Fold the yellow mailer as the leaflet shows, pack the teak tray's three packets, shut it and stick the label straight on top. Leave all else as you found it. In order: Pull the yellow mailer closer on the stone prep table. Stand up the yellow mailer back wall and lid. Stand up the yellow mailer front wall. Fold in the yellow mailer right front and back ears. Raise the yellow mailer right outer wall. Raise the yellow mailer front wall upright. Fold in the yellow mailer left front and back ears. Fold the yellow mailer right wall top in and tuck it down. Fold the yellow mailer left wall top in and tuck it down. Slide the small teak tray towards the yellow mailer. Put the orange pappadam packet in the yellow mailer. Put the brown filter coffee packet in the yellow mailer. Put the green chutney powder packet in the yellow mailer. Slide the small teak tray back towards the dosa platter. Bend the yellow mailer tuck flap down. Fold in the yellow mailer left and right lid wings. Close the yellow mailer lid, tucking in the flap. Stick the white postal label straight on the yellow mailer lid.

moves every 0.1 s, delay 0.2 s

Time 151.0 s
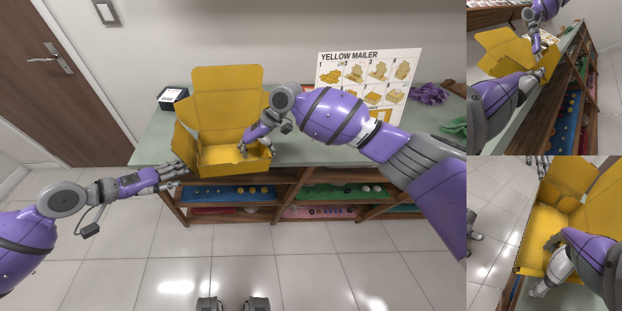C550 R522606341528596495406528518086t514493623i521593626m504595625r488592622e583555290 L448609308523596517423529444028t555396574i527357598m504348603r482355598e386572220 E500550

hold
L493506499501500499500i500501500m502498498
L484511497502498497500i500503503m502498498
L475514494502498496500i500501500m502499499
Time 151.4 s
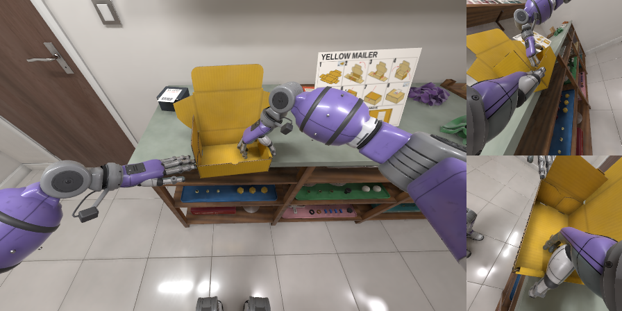C550 R522606341528596495406528518086t515493623i521593626m504595625r488592622e583555290 L449608309522596515420526447030t555396574i527355596m504347601r482355598e385571226 E500550

L471511492502499496500i500499500m501499499
L466506488502501497500i500499499m501499499
L463500486502502498500
L472498489501502499500m499501501
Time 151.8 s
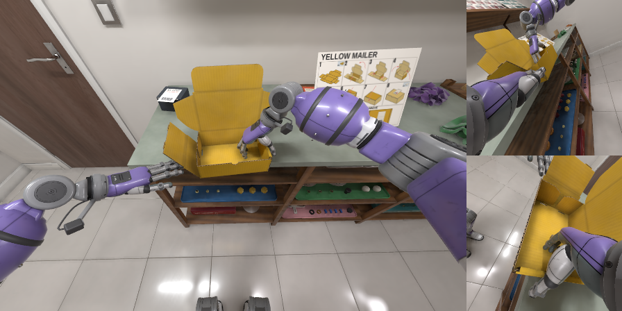C550 R522606341528596495406528518086t515493623i521593626m504595625r488592622e583555290 L438612305527594518422533447030t555396574i527356596m505345600r482355598e385570216 E500550

Lm499501502
L497501500
hold
hold
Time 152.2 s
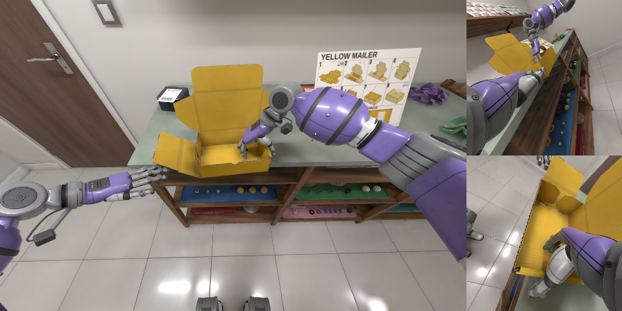C550 R522606341528596495406528518086t515493623i521593626m504595625r488592622e583555290 L431611302529594519421534448030t555396574i527356597m505346601r482355598e386569211 E500550

Lt508505502i499503504m500502501
Lt522526516i498512513m499509508r501504504
Lt518555534i496527522m499525517r503515513
Lt489580545i496529520m499533517r504522517
Lt444589534i497519512m500530513r504525516
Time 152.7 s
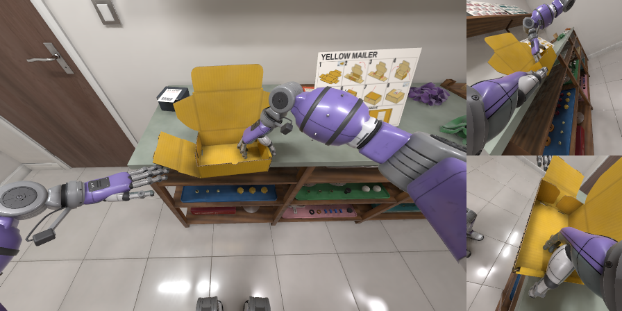C550 R522606341528596495406528518086t515493623i521593626m504595625r488592622e583555290 L431611302528594519421534448037t571410583i525364605m504352607r483357600e385569212 E500550

Lt442564515m500517506r503523511
Lt464533501i499508503m500513503r501514506
Lt487513497i499507503r500508503
L500500502500500499500t495500500i500506503m500507501r500505501
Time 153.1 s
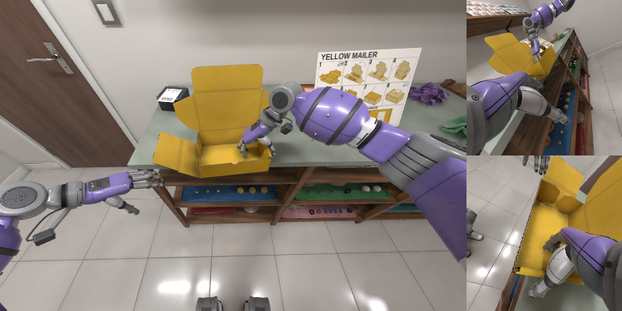C550 R522606341528596495406528518086t515493623i521593626m504595625r488592622e583555290 L431611302528594519421534448096t523504625i522388621m504387624r487388620e385569212 E500550

L500498510500503498500i500506502m500506501r500507501
L499496520501507497500t498492502i500507502m500502501r500509500
L498494526502509496500t499498500i500504501m500501500r500501500
L498493527502509495500t500496500i500505500m500504500r500503500
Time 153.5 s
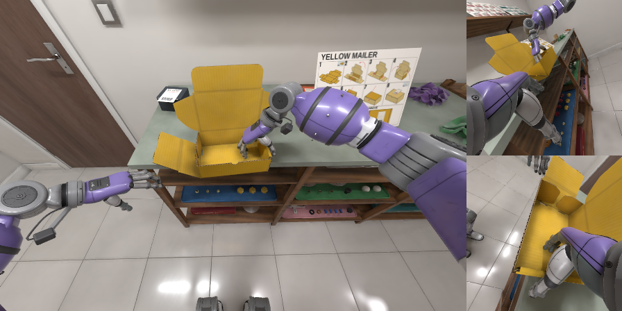C550 R522606341528596495406528518086t514493623i521593626m504595625r488592622e583555290 L431610305530593518421536451096t515508624i521397625m504397626r487397622e385570217 E500550

L498492528502509495500i500504500m500504500r500504500
L498493528502509495500t500496500i500504500m500505500r500505500
L498493529502510495500t500496500i500504500m500504500r500505500
L499493528502509495500t500496500i500504500m500505500r500505500
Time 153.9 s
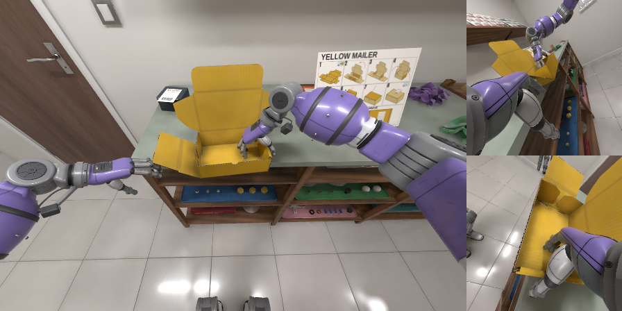C550 R522606341528596495406528518086t514493623i521593626m504595625r488592622e583555290 L430607315539591517417542463086t515503625i521404626m504400626r487402622e387573231 E500550

L499492528502509496500t500496500i500504500m500504500r500505500
L499492527502509496500t500497500i500504500m500504500r500505500
L503487523501509497500t500497500m500504500r500503500
L508482517501509498500m500504500
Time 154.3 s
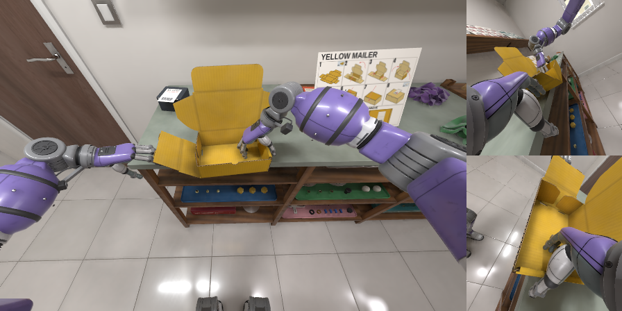C550 R522606341528596495406528518086t515493623i521593626m504595625r488592622e583555290 L430604326547587513416549475076t515498625i521409626m504406626r487408622e392575247 E500550

L513479510500507500500t500489500i500505500
L516479506500504501500t501476498i500513499m500506499
L519479504500502501500t500502500i500499500m500501500
L521481504500501501500
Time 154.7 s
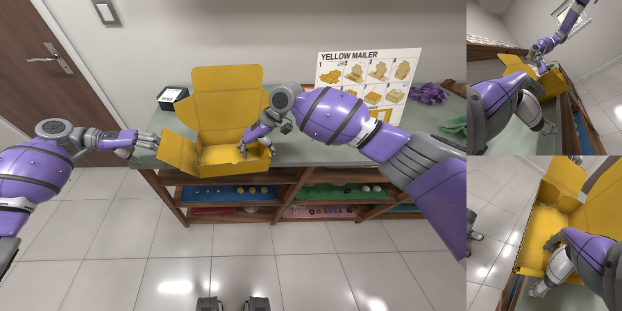C550 R522606341528596495406528518086t515493623i521593626m504595625r488592622e583555290 L434596332550586508415551485063t515491625i521414626m504410626r487410622e395573256 E500550

L522483504499500502500m500497500
L523485504e500496506
L523486504500500502500
L523488504500500502500
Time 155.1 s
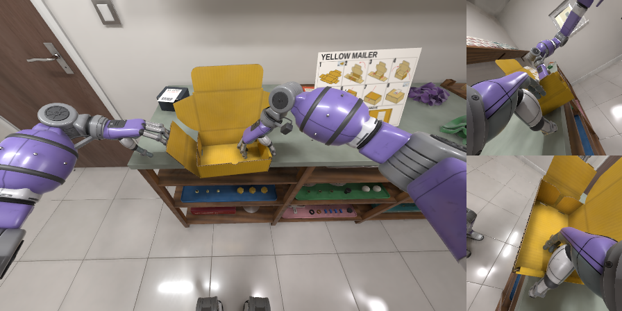C550 R522606341528596495406528518086t515493623i521593626m504595625r488592622e583555290 L443588333548587508414549486068t515495625i521411626m504411625r487410622e395572259 E500550

L523489505
L525492505500500501500m500498500
L526494505500500502500
L526497504499500502500m500499500r500501500
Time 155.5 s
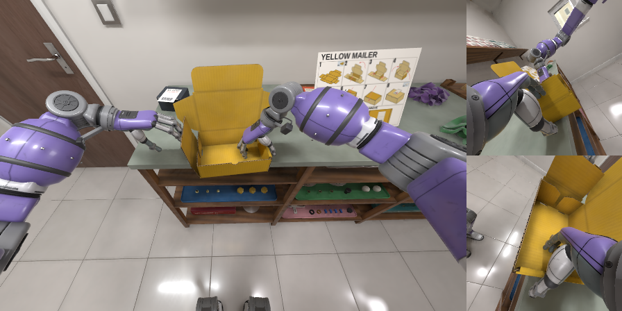C550 R522606341528596495406528518086t515493623i521593626m504595625r488592622e583555290 L452583334546588507413547486069t515496625i521411626m504411625r487410622e397572262 E500550

L522500504499500502500t500497500i500501500m500502500
L519505504t500487500i500506500m500505500r500502500
L515509503t501475498i500513500m500508500
L513513503500500501500t502467494i499518498m500512499r500502500
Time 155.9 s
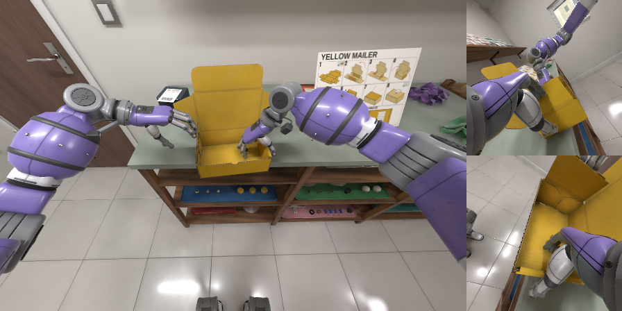C550 R522606341528596495406528518086t515493623i521593626m504595625r488592622e583555290 L462582335543590507411544486067t515494625i521412626m504411625r488411622e400573266 E500550

L511514503500500503500t500509500i500495500m500498501
L511515503500500504500t499513501i500497500m500502500r500509500
L508516502499500504500t499521502i501490500m500495500r500503500
L507517502499500504500t499504500i501498500m500501500r500505500
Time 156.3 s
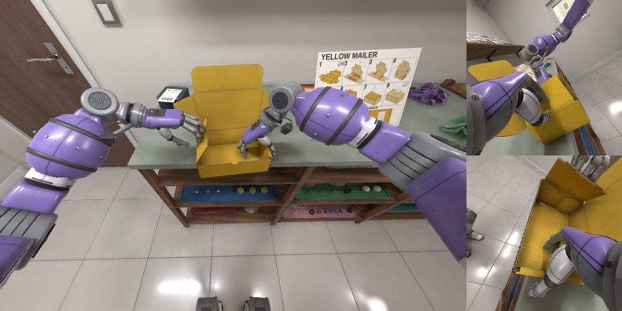C550 R522606341528596495406528518086t515493623i521593626m504595625r488592622e583555290 L467587336541591507410542486041t516477624i520423625m504419625r488414621e403574267 E500550

L504517502499500505500t500502500i501496500m500499500r500499500
L502515501499500506500
L497510501499500506500t500501500i500499500m500501500
L494506500499500505500t500499500i500502500r500501500
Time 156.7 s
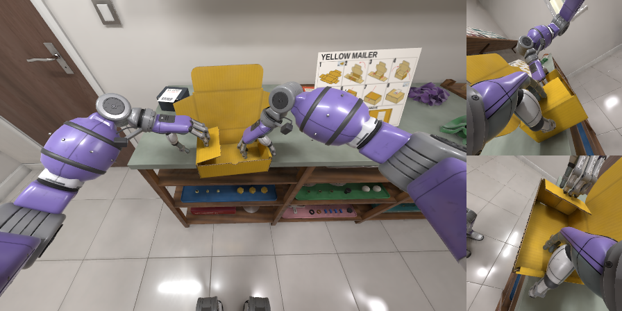C550 R522606341528596495406528518086t515493623i521593626m504595625r488592622e583555290 L470593336536593506408536485055t515487624i521418625m504417625r488418622e404575268 E500550

L495505501499500504500t500497500m500501500
L499506501499500504500t500489499i499505500m500503500r500504500
L504509502499500505500t501477496i499512499m500507499
L507512502499500506500t502469492i499519497m500511499r500504500
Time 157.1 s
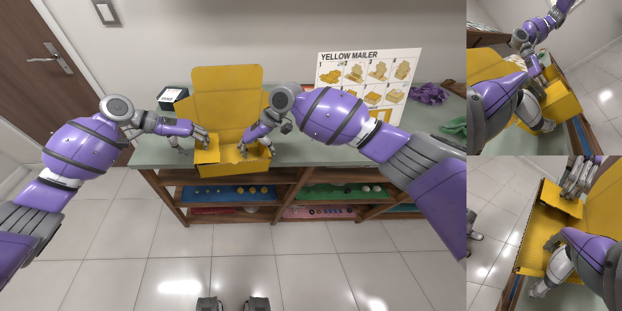C550 R522606341528596495406528518086t514493623i521593626m504595625r488592622e583555290 L468595336530595505406530485053t515486624i521418625m504416625r488419622e404574268 E500550

L508514503498500507500m500510499r500504500
L506514503498500508500t501493499i500509499m500504500
L505511502499500507500t501493499i500513498m500507499r500506500
L505511502499500506500t501491498r500507500
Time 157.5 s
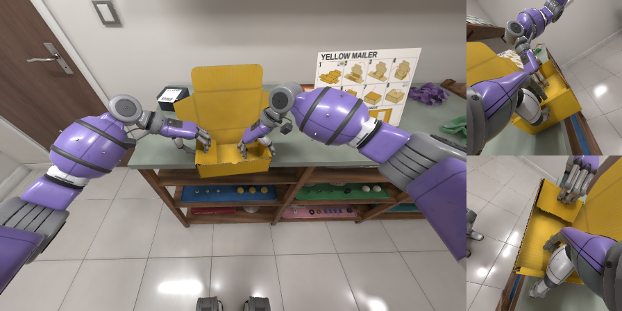C550 R522606341528596495406528518086t514493623i521593626m504595625r488592622e583555290 L470598337522598503404522484018t516461619i521429624m504427624r488424622e406574271 E500550

L504511503499500507500t501485495i500511498m500507499r500507500
L504511504500500508500t502482494m500505500r500506500
L502510507503501509500t501485495
L500511511506502510500t500489497m500501500
